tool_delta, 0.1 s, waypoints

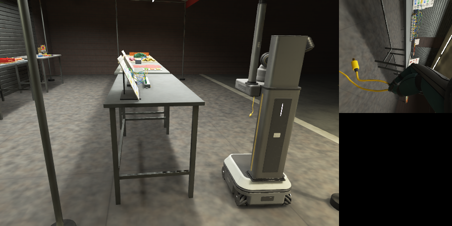R 805 289 2032, 14 71 70, -98 0 19, 0, tips 13 36 104, 15 44 106, 5 38 52. Base. Camera 1203, 1 31 95, 100 -2 0

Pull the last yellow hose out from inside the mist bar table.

R500500500500499500501t501515493i502483492m500500500 B509499506
